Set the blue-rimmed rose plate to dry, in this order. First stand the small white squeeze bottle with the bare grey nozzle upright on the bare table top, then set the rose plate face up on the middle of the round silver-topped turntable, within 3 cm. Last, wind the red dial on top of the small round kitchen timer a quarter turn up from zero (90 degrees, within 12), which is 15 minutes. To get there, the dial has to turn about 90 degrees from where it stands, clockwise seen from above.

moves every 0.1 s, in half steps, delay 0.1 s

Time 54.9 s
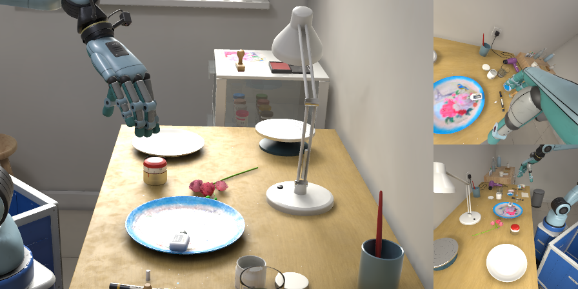C521 R461611559500600500573500431114t518487647i525624648m505625649r485625645l467623622e328552558

hold
Rm500498500
Ri497500500m500477498r500488501l500497501
Ri495500500m500448482r500451492l502474508
Ri494500499m502438454r502431465l507437495
Rm503457450r503444438l509430461
Ri498502499m502483467r503476447l506458446
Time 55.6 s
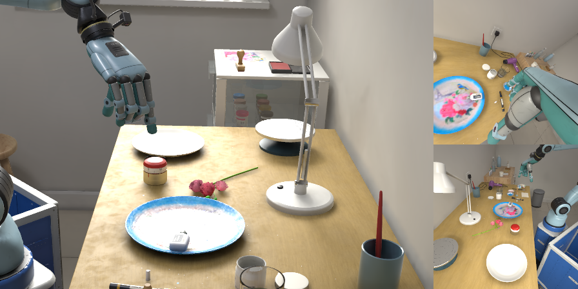C521 R461611559500600500573500431086t518487647i519621649m506560614r486559620l471570624e328552558

Rl501490460
R500500500m500499493l500501486
Ri499500500m500500495r500500498l500501494
R504508501497498501500t500503501i500496500m500500496
R509518503495496502500t500507501i500493500
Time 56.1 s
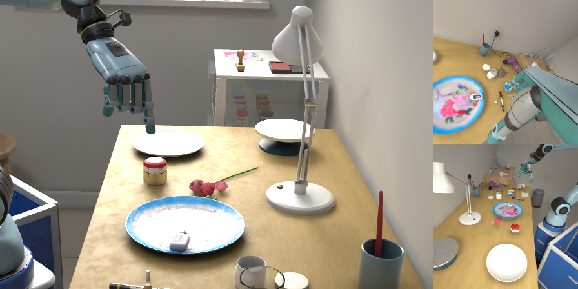C521 R461611559500600500573500431081t518487647i518620649m507552589r488547579l474546573e328552558

R523540508487492508500t500510501i500491500
R540560514474486514500t500510500i500491500
R560584521460476522500t500510500i500490500
R577598529450466527500t500510500i500490500
R585610536443458529500t500510500i500495500
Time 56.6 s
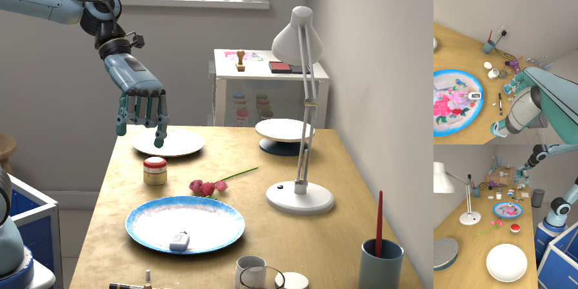C521 R468622561491598483579496439058t518503648i518604649m507552588r488547579l474546572e339548557

R585616541441452530500t500510500i500495500
R579622541441450528500t500502500i500496500l501500499
R572626536446448526500t500511500i501485499m500500497r500501497l501501497
R558624529455454520500t500501500i500499500m500500501r500501500l501500500
R544618520465460515500t500504500i500498500m500500501r500500501
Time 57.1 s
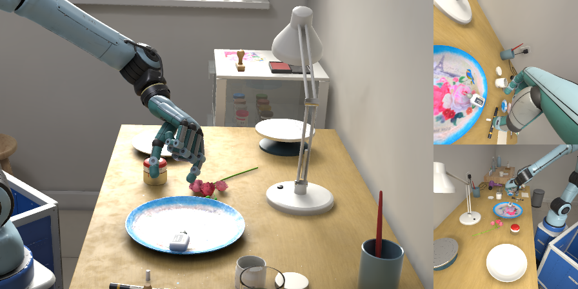C521 R484646567486579440596496472037t518516648i518590649m507552587r488548577l475547570e374543565

R530598511475472510500t500498499i500506500l500500501
R518572502485482505500t500499500i500504500
R509542499492490504500
R503520499
hold
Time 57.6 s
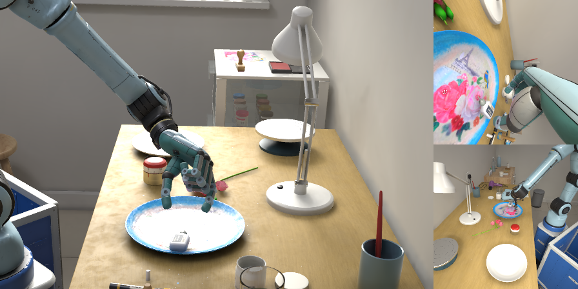C521 R490662568492568427599500489042t518515648i518597649m507552588r488548579l475547571e392547574

hold
hold
R500506494t500502500i500498500
R498516487t500505500i500495500
R494532475t500505500
R491544465501502498500t500502500i500498500
